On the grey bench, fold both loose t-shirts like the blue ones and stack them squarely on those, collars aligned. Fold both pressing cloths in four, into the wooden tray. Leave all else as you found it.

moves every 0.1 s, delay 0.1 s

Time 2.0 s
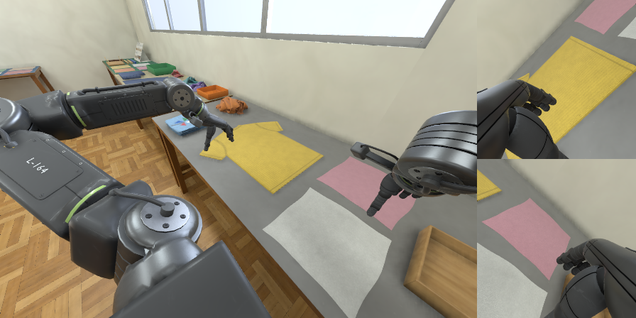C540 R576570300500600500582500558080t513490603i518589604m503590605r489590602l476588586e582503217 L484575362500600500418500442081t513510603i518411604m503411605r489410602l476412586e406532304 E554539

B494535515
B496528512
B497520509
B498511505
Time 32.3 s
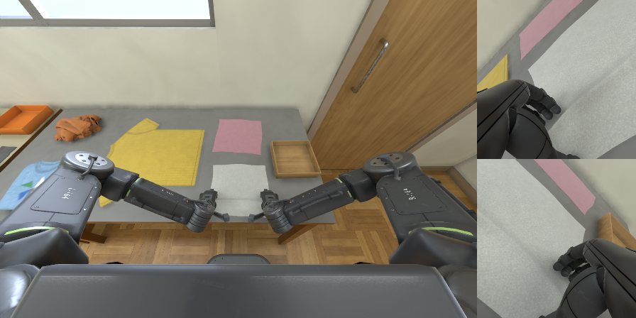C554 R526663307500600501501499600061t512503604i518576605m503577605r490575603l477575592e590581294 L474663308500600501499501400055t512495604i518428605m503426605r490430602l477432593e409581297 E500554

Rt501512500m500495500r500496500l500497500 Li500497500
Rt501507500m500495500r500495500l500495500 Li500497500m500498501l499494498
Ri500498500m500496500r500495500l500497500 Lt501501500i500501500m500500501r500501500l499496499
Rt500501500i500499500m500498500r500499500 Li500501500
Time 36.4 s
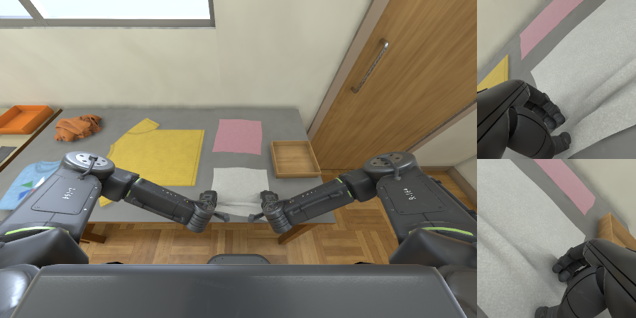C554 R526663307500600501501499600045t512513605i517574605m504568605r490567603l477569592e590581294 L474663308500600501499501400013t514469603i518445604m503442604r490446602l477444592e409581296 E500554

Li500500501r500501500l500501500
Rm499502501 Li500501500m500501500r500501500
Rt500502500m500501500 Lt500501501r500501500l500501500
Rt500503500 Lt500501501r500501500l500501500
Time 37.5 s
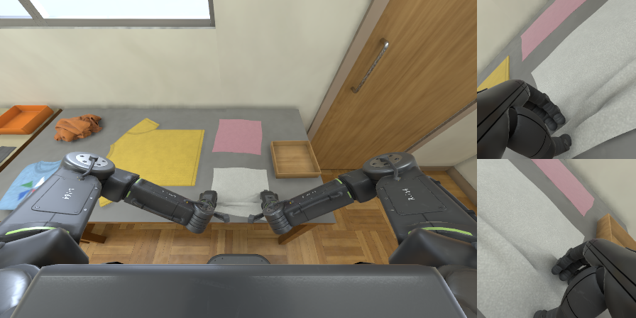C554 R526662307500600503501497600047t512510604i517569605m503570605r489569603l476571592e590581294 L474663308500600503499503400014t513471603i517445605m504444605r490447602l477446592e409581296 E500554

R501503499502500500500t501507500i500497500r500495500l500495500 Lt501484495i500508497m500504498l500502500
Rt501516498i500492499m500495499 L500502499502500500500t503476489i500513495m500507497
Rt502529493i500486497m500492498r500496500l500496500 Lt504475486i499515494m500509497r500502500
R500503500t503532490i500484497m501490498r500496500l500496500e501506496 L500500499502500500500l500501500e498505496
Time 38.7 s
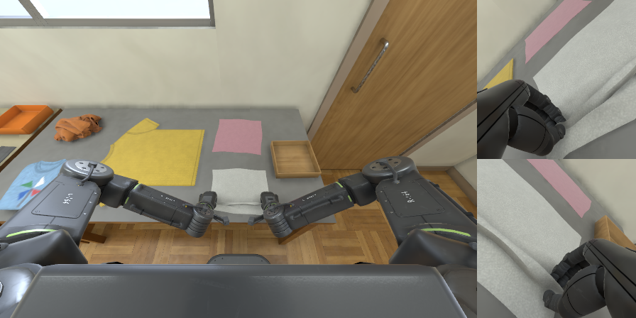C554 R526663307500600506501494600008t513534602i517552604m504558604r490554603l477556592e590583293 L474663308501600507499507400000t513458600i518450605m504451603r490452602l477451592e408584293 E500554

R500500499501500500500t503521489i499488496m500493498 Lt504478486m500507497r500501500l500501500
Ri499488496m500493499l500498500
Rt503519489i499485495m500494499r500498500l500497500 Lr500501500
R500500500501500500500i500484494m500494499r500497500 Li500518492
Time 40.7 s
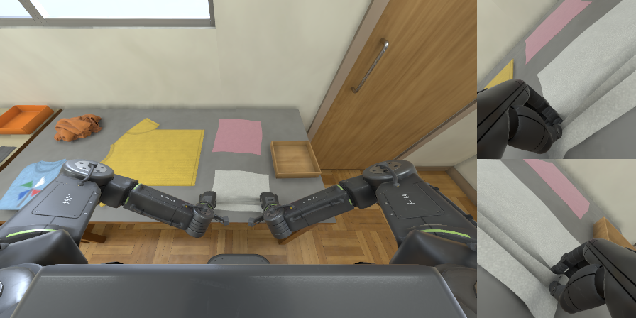C554 R526663307500600508501492600000t513544599i520550605m503550603r490546603l477548592e591585291 L474663308501600507499507400000t509457600i514450605m503450605r490455602l476454592e408584294 E500554

hold
Ri497481492
hold
hold
Rt505519488m501493498
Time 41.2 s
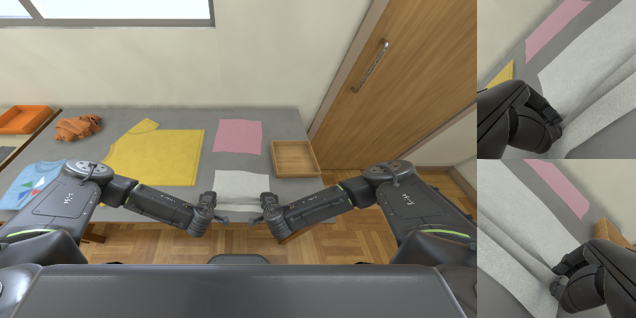C554 R526663307500600508501492600000t512544599i518550605m503550604r490546603l477548592e591585291 L474663308501600507499507400000t509457600i515450605m503450605r490455602l476454592e408584294 E500554

hold
hold
Rr500499500l500499500
hold
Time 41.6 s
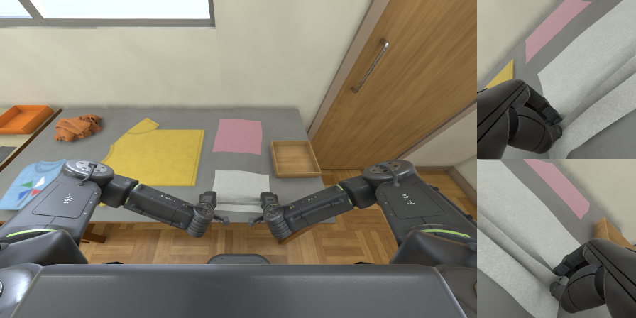C554 R525663307500600508501492600000t512544599i517550605m503550604r490546603l477548592e591585291 L474663308500600507499507400000t509457600i515450605m503450605r490455602l476454592e408584294 E500554

hold
Ri499480491
Ri499481492
Rt503511494i499486494m500495498r500502500l500502500 Lt506487493i502514495m501507497r500499500l500499500
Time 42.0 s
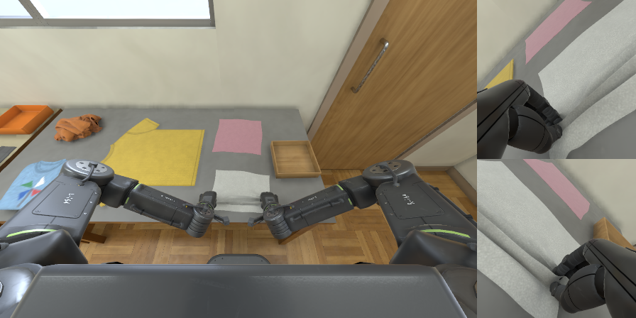C554 R526663307500600508501492600000t512544599i518550605m503550604r490545603l477547592e591585291 L474663308501600507499507400000t509457600i515450605m503450605r490455602l476454592e408584294 E500554

R501501499499500500500t501494502i497496499m500499500r500505500l500505500 Lt504504501i502505498m501502499r500496500l500495500
Rt499482505i497504500m500503501r500507499 L500501499499500500500t503517504i502497500m501497500r500493499l500493500
Rt500481505i498503500m500502501r500505500l500505500 Lt503516504i501499500m500499500r500495500
R501501500499501500500t501478504i498508500m500507501r500507500l500506500 Lt502521503i501492500m500493500r500492500l500493500
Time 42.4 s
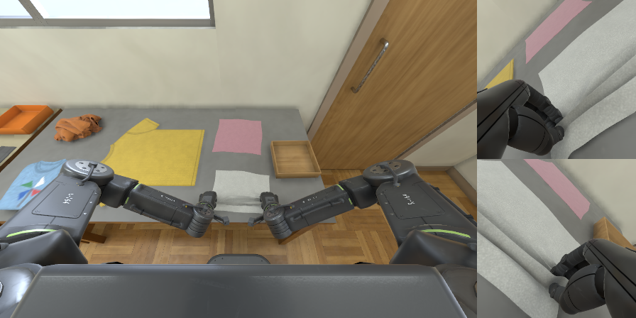C554 R526663307500600508501492600000t512539601i519549605m503550605r490549602l477551592e591585291 L474663308500600507499507400000t511462601i517450605m504450605r490452602l476450592e408584294 E500554

Rt501485503i499505501m500505501r500503500l500504500 L500501499499500500500t502516503i501496501m500495501r500496500l501496500
R500501499498500500500t501481502i500507500m500509500r500507500l500507500 Lt501520501i500493500m500493500r500493500l501493500
Ri500502501m500503500r500503500l500504500 L499502499498500500500t501516501i500497500m500497500r500497500l500496500
Rt500480501i500505500m500505500r500507500l500507500 Lt501520500i500494500m500495500r500493500l500493500
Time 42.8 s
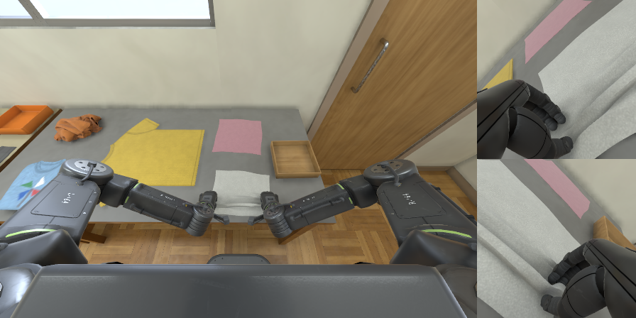C554 R526662307500600507502493600018t513526604i517557605m503557606r490556602l477557592e591584291 L474662308501600506499506400019t513476604i518444606m503444605r490444602l477443592e408584294 E500554

R501502499499500500500i500502500m500501500r500503500l500503500 Li500497500m500497500r500496500l500497500
Rt500482500i500506500m500505500r500506500l500506500 L500502499499500501500t500516500i500494500m500494500r500494500l500494500
Ri500503500m500502500r500503500l500503500 Lt499514500i500494500m500494500r500494500l500495500
R500502499499500500500t500485499i500506500m500506500r500506500l500506500 Lt499512500i500494500m500494500r500494500l500494500
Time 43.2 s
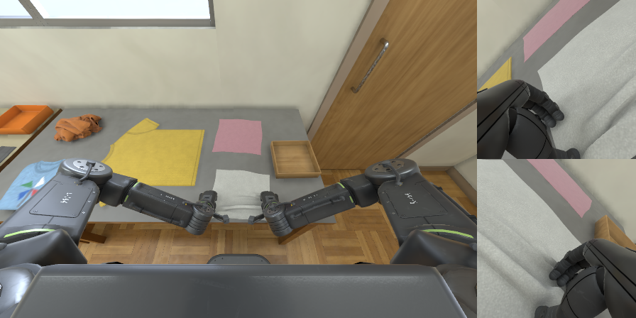C554 R526662307500600505501495600039t513510604i517562606m503562605r490563602l477564592e592584292 L474662308500600504499504400042t514492604i518438605m503437605r490437602l477435592e408584294 E500554

Ri500505500m500505500r500505500l500505500 L500502498500500500500t499511499i500494500m500494500r500494500l500495500
Rt501490499i500506500m500506500r500506500l500506500 Lt499507500l500496500
Rt501492499i500507500m500507500r500507500l501504500 L500502499499500500500t499506500i500494500m500495500r500495500l501497500
Rt501496499r500505500 L500501499t499503500i500496500m500496500r500496500
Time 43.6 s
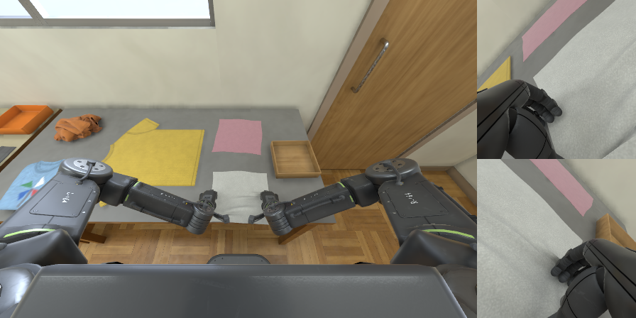C555 R526662307500600503501497600058t513498603i517568606m503568605r489569602l477571592e592584291 L474663308500600503499503400059t513502603i518431605m503431605r489430602l477429592e408583294 E500554

R500501499500500500500t500497500i500506500m500508500r500506500l501503499 L500501499500500500500t499503500i500495500m500494500r500494500l500496500
Rt500499500m500507500l500503499 Lt499501500m500494500r500496500
Rt500500501m500507500 Lt499500500i500497500m500494500
Rt500503501m500501500r500499500 Lt500499500m500496500l500498499
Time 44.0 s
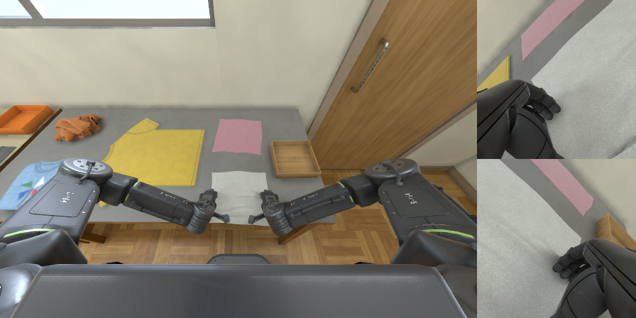C555 R526663307500600503501497600066t513496603i517575606m503574605r489575602l478574592e592584292 L474663308500600502499502400065t512503604i518426605m503426605r489425602l477425592e408583294 E500554

Rt500510502i500497500m500497500r500493500l500496500 Lt500495501i500502500m500502500r500505500l500503500
R500501500t500517501i500494500m500493500 Lt500488501i500506500m500505500r500507500l500505500
Rt501524500i500490500m500492499 Lt501482501i499509500m500507500
Rl499499500 Lt501482501r500504500l500503500
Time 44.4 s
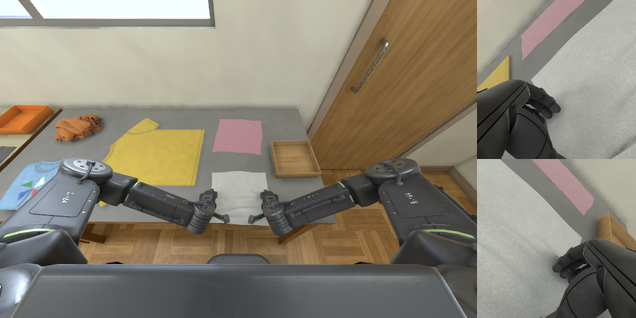C554 R526662307500600502501498600056t513503605i517571606m503571605r489570602l477571591e592583292 L474663308500600502499502400059t512500604i518428605m503427605r489430602l477428592e408583294 E500554

Rt501514499i500494500m500495500r500496500l499496500 Lt501500500i500494500m500496500r500494500l500496500
Ri500495499m500493500r500491500l500491500 Lr500493500l500493499
R500501501i500495499m500493500r500490500l500490500 L499502501t500507499
R500498501t500501500m500494500r500491500l500492500 L499499501t500506499
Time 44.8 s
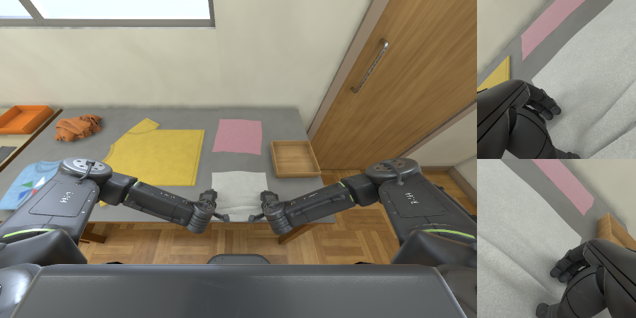C554 R526662307500600502501498600034t513517604i517564605m503565605r489565602l477567591e592583292 L474662308500600502499502400054t512493605i518427606m503426605r489426602l477425591e408583294 E500554

R500495502r500494500l500495500 L499495501t500505500l500499500
R500492504t500499500m500498500r500496500l500496500 L499492503t500504500
R500489505m500498500r500497500l500497500 L500489504t501500500
R500490507t499496501i500504501m500505501r500509500l500508500 L500490506t500498500
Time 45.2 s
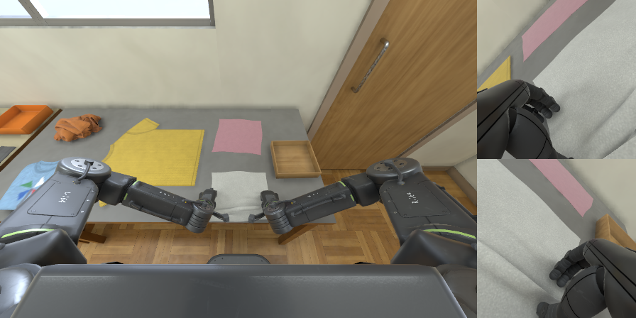C555 R526661308500600503501497600029t513518604i517560605m503559605r489556602l477558591e592583291 L474661309500600502499502400063t512499604i518424605m503424605r489424602l477422591e407583294 E500554

R500492509t499491501i500510501m500511501r500511500l500515500 L500492508
R500493512t500486500i500515500m500516500r500516500l500517500 L500493511
R501494514i500511500r500512500l501511500 L500494513t500499500
R501495514r500510500e499491505 L500495514
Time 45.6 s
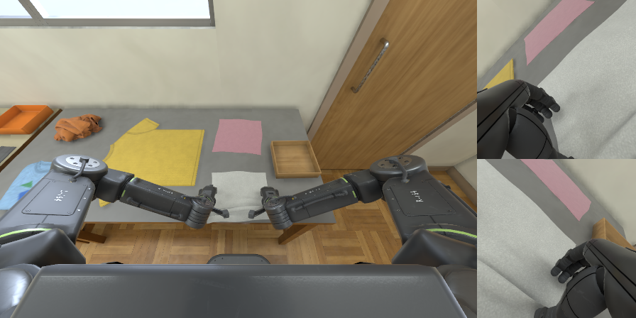C555 R526658311500600503501497600046t512510605i517570606m503569606r489566603l476571592e593581292 L474659311500600503499503400061t513498604i518424605m503424605r489424602l477423591e406581294 E500554

R500497514l500502499 L500496514
R500498513t500499500m500501500 L500498513
R500499511 L500499511e502495504
R500499507 L500499507e502495504
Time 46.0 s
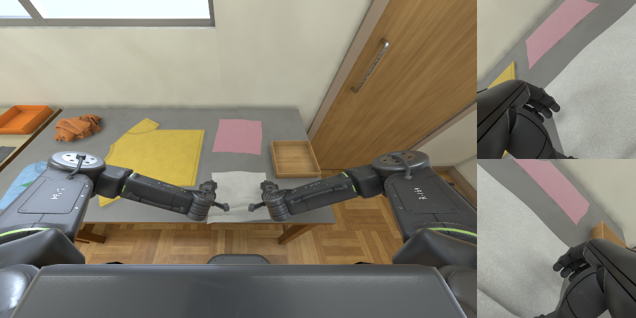C555 R526657316500600503501497600060t513503604i517576606m503575605r489576603l477574592e593578294 L474658317500600503499503400061t513497604i518424605m503424605r489424602l477423591e406579295 E500554

hold
hold
hold
Rt500501500r500499500 Lt500499500i500501500m500501500
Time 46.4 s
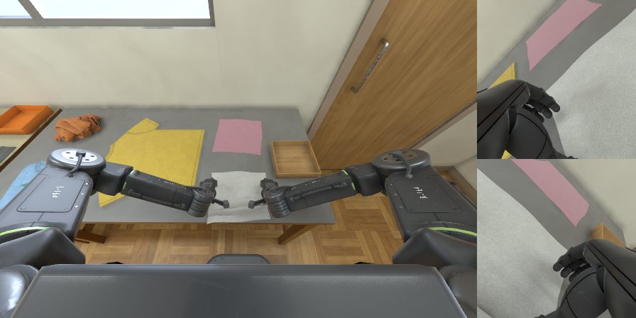C555 R526657318500600503501497600060t513503604i517576606m503576605r489576603l477574592e593578294 L474657318500600503499503400060t513497604i518424605m503424605r489424602l477423591e407578296 E500554

L500500498
R501500498t500502500i500499500m500499500l500502499 L501500497t500498500i500502500m500502500r500501500l500501500
R501500497t500505500 L501500496t500499500i500501500
Rt500502500m500498500r500499500l500501500 L502500495t500498500i500502500m500502500r500502500l500502501
R501501497t500503500m500499500r500498500 L502500495t500495500
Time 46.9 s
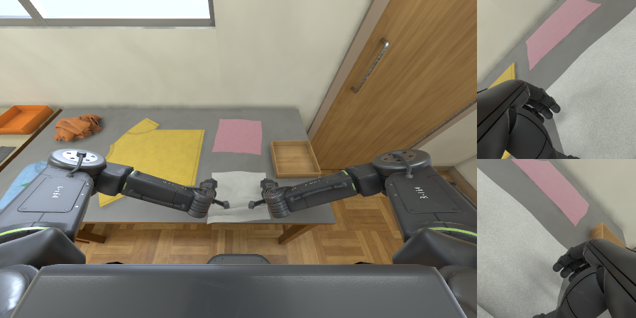C555 R526657317500600503501497600056t513506604i517575606m503575605r489575603l478573592e593578294 L474657317500600503499503400058t513496604i518426605m503426605r489425602l477424591e407578296 E500554

R502501497t500508500i500496500m500497500r500497500l499500500 L502501495t500497500m500502500r500502500l500502501
R502502496t500501500i500497500 L502502495501500500500t500495500i500502500r500502500
R502502496t500505500i500498500r500497500l500498500 L502503495t500491500i500505500m500503500r500503500l500502500
R501503497t500497500i500498500m500498500 L501503495t500498500i500501500m500501500r500502500l500502500
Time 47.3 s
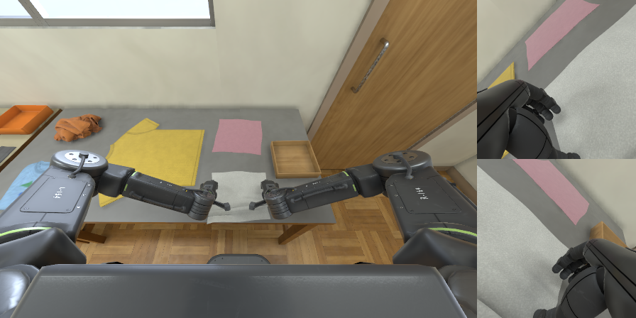C555 R527658316500600503501497600049t513510604i517572606m503572605r489572603l477573592e593578293 L475658316500600503499503400051t513491604i518428605m503428605r489427602l477426592e407579296 E500554

R501503498t500499500m500498500 L501503496t500495500i500503500m500502500r500502500l500502500
R500504498i500498500 L500504497t500504500i500501500
R500505498 L500505498i500501500
R500507499 L500507499
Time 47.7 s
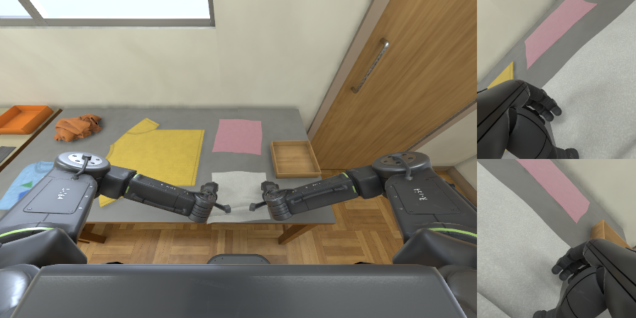C555 R527659316500600503501497600048t513509604i517570606m503570605r489571603l477572592e593579293 L475659315500600504499504400045t513488604i518431605m503430605r490430602l477428592e408580296 E500554

R500509499501500500500 L500509499
R500509499 L500510499
R500509499 L500509499
R500506499 L500506499
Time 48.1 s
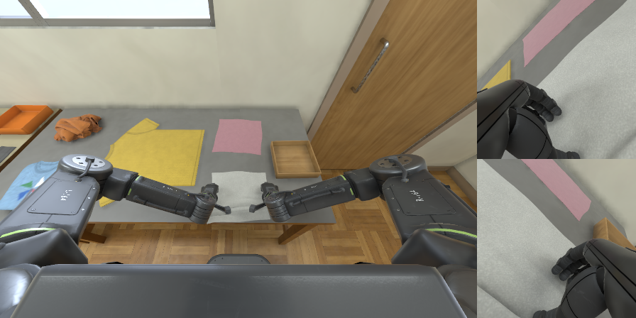C555 R527662316500600504501496600048t513509604i517570606m503570605r489571603l477572592e592581292 L475662315500600504499504400048t513491604i518431605m503430605r490430602l477428592e409582295 E500554

L500504499
hold
hold
Rt500502500i500498500m500497500r500497500l500498500 Lt500498500i500502500m500503500r500503500l500502500
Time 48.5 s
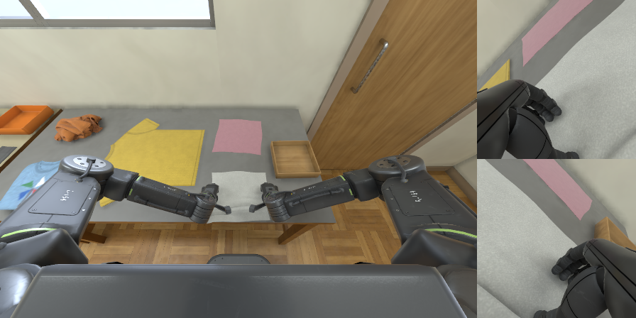C554 R527663316499600503501497600048t512510604i517570606m503570605r489571603l477572592e592581293 L475663316500600503499503400048t512491604i518431605m503430605r490430602l477428592e409582296 E500554

Rt501505500m500499500r500494500l500494500 L499503500501500500500t501494500i500503500m500501500r500506500l500506500
Rt501517498i500492499m500496499 Lt502482498i500509499m500504499r500506500
Rt502523496i500489498m500495499r500496500l500496500 L499503500502500500500t502476496i500511498m500505499l500504500
R501503500502500500500t503532491i500484497m500491498r500497500l500497500 Lt503468492i500515497m500509499r500503500l500503500
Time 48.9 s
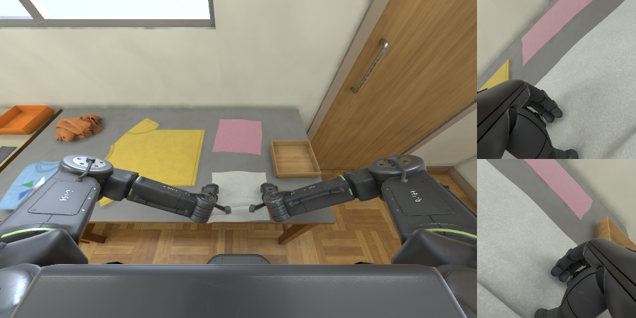C554 R527663316499600503501497600030t513521603i517562605m503566604r490565603l477566592e592581293 L475663316500600503499503400029t513478603i518439605m503434604r490436602l477434592e409582296 E500554

Rt503525492i500486497m500490499r500495500l500495500 Lt502476492i500514497m500510499r500505500l500505500
R500501499t502519493i500486497m500489499r500493500l500493500 L500501498i500511498m500510499r500507500l500507500
Rt500507498i500492498r500492500l500492500 L500501497501500500500t500497500r500508500l500508500
Rt500502500i500493499m500495500r500492500l500493500 Lt500500501i499505499m500505500r500507500l500507500
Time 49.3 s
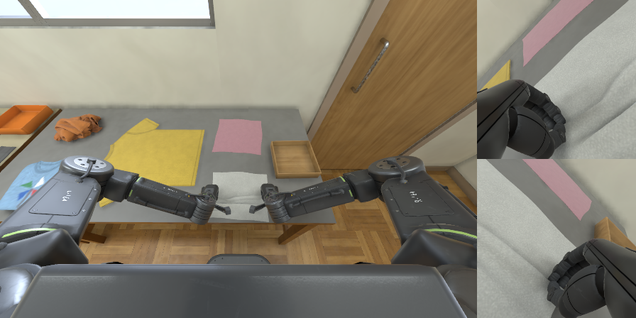C555 R527663316499600505501495600000t515542597i518552603m503556603r490559603l477560592e592582292 L475663315500600505499505400000t515459597i518449603m503444603r490441602l477440592e409583295 E500554

R500501499501500499500t499499501i500494499r500493500l500494500 L500501499501500500500t499502503i499504500r500506500l500506500
Rt499497503i500496500l500496500 L500501499t499503503m500502501r500505500l500504500
Rt499499501i500495499m500498500r500497499l500497500 Lt500501502l500503500
Rt500503500i499494499m500497500l500498500 Lt500498499i500505499m500503500r500503500l500503500
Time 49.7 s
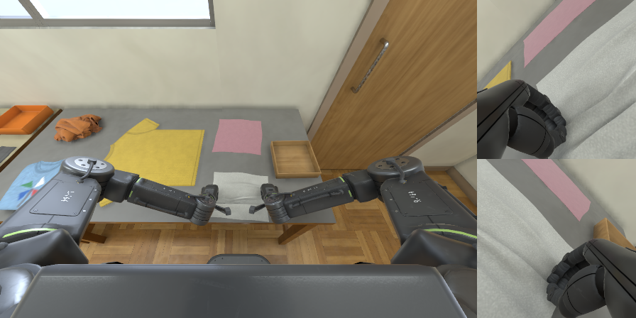C555 R527663316500600506501494600000t514539599i518551604m503553603r490551603l477553592e592582292 L475663315500600506499506400000t514461600i517451604m503447604r490449602l477447592e409583295 E500554

Rt500507498i499492498m500496500r500498500l500498500 Lt501495498i500505499m500503500r500503500l500503500
R500501498501500500500t501513494i499488496m500494498l500498500 L500501499501500500500t501491496i500507498m500504499
Rt502517491i500486495m500493498r500498500l500498500 Lt502488495i500509497m500504499r500502500l500502500
Rt503519489i500484494m501491497r500497500l500498500 Lt503482490i500513495m500506498r500502500
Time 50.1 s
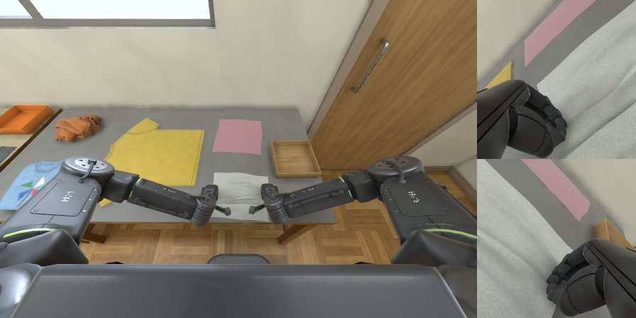C554 R527663316500600506501494600000t514540600i517551604m503551604r490549602l477551592e592582292 L475663316500600506499506400000t514459600i517452604m504451603r490452602l477450592e409583295 E500554

Rt503519488i499483493l500498500 Lt503482489i499515494m500506498r500502500l500502500
Rt503519488i498482493m501491497r500498500l500498500 Lt503482489r500502500l500502500
Rt503519488i498482492r500498500l500498500 Lt504483489i499516493m501505498r500502500l500502500
Rt503520488m500491496l500498500 Lt501511506i504499502m500497503r500503500l500503500
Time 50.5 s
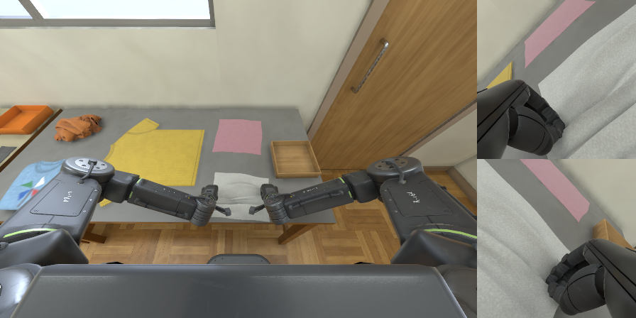C554 R527663316500600507501493600000t515542600i521549605m504549604r490546602l477548592e592582292 L475663316500600507499507400000t512456599i515452604m503455602r490454602l477453592e409584295 E500554

Rt503521487i495482492m500491496r500498500l500498500 L500502499500500500500t500508506i502502501m500500503r500506500l500506500
Ri492485493l500498500 Li498502501m500501502l500506500
Rt502506497i497495499m500496499r500498500l500498500 Lt500502503i499504501m500504501r500505500l501505499
Rt499478512i499509505m500504504r500498500l500497500 Lt501498501i500505500m500504500
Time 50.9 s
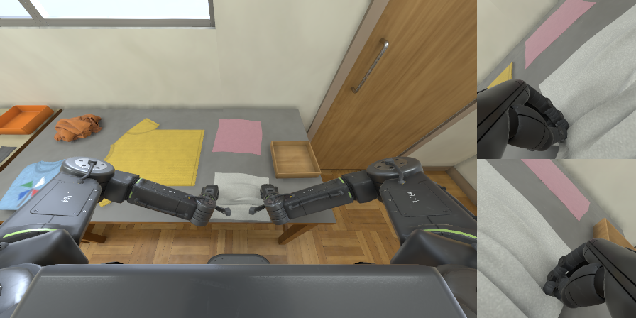C554 R527663316500600507501493600000t513556592i518538600m503542601r490544602l477546592e592582292 L475663316500600507499507400000t512461604i518455605m503455605r489460603l476458592e409583295 E500554

R500500500501500500500t500481512i500506504m500501503r500495500l500494500 Li500506499m500505500
Rt500483511i499503503m500500503r500495500 Li499507498m500505500
Rt501485509i500501502m500498502r500496500 Lt501497499i499506498m500504500
Rt501487507i500499501m500497501 Lt502482493i498512495m500504498
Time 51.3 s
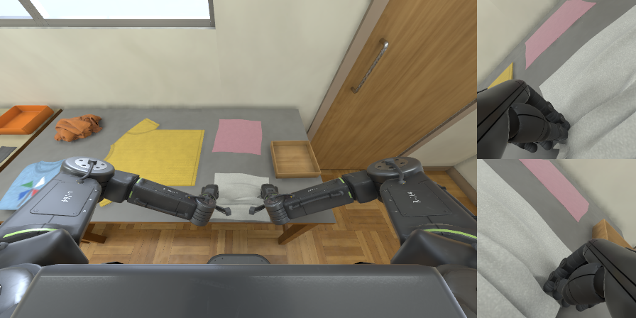C554 R527663316500600507501493600000t511553598i518542604m503541604r489540602l476540592e592582292 L475663316500600507499507400000t512461605i519456606m503459606r489462603l477460591e409583295 E500554

Rt501489506i500497500m500497501 L499504498t505469484i497519491m501507495
Rt501490505i499496499m501500500 Lt507462477i496522488m501509494
R500500499t503501499i498491496m501497498 L500499500500500500500
R500500499t504515491i497483492m501493496
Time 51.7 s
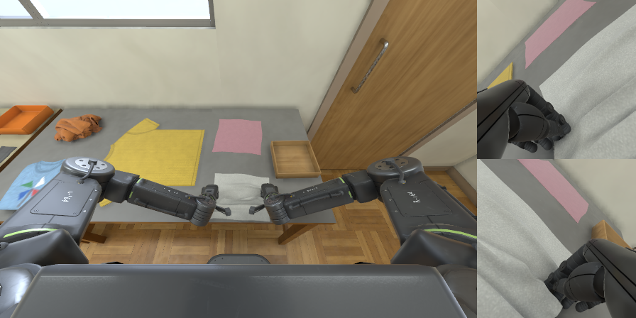C554 R527663316500600508501492600000t512550600i519544606m503539605r489538602l477540592e592582292 L475663316500600507499507400000t512456603i519459605m505459604r489462603l477460591e409584295 E500554

Rt505522486i496478489m501490495 Li496520489
Rt506520487i497481490 Lt506467479i496519490
hold
Rt505518487 Li496520489
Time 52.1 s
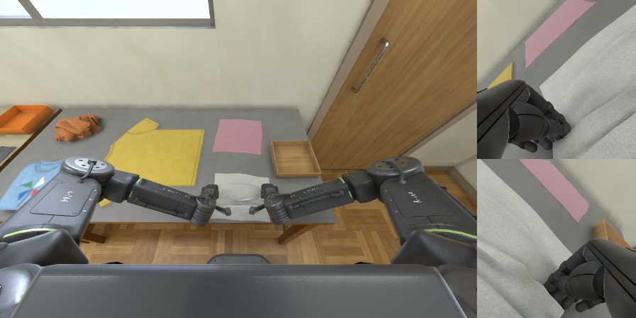C555 R527663316500600507501493600000t512554598i518540605m504536603r489538602l477540592e592582292 L475663315500600507499507400000t513456603i519459605m506459605r489462603l477460591e409583294 E500554

hold
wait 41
R500500500499500500500 L500500500499500500500
R500500500498500500500 L500500500498500500500
R500501500497500500500 L500501500498500500500
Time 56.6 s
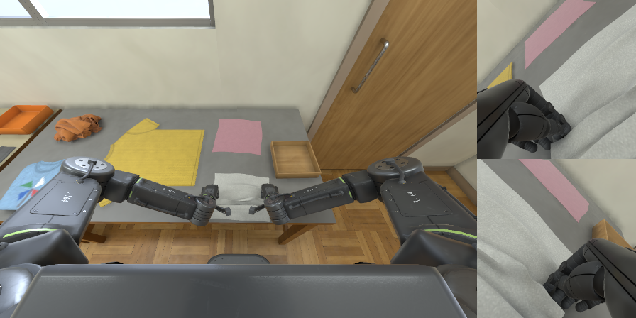C555 R527663316500600507501493600000t512554598i518540605m504534602r489538602l477540592e592582292 L475663316500600507499507400000t513456603i519459605m506459605r489462603l477460591e409583294 E500554

R500501501 L500501501498500500500
R500501503498500500500 L499501502498500500500
R500501506 L499501505
R499501510 L499501508
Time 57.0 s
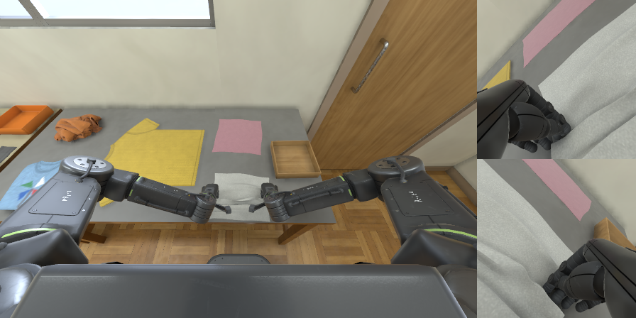C554 R527663317500600504501496600000t512554598i518539604m504534602r489538602l477540592e592582292 L475663316500600504499504400000t513457603i519459605m506459605r489462603l477460591e409583295 E500554

R499501513 L499501510
R498500515 L498501512
R498500517 L498500513
R498501519e494496506 L498500515
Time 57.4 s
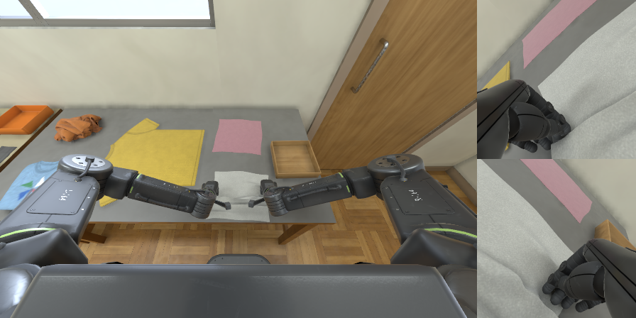C554 R527663321500600504501496600000t512554598i518539604m504534602r489538602l477540592e592581293 L475663320500600504499504400000t513457603i519459605m506459604r489462603l477460591e409582296 E500554

R498501520e494495507 L498500516
R498500520e493495507 L498500517
R498500521e493496506 L498500517
R498500521e492497506 L498500517
